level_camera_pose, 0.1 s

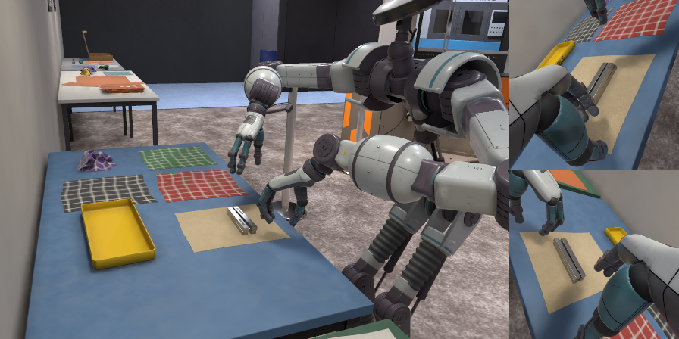R -3 449 1348, -3 100 -5, -48 -6 -88, 116, tips 22 -10 153, 30 126 155, 6 127 154. L 99 526 1117, -5 100 2, 95 6 -31, 44, tips 21 -26 153, 30 -90 155, 5 -91 154. Base. Camera 1433, 1 33 94, 100 -4 0
R499612587497600495452494412116t500500500i500500500m500500500 L525632529495600502595506469044t500500500i500500500m500500500 B500500500

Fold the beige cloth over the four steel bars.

R500613586497600495452494412097t500511500i500490500m500489500
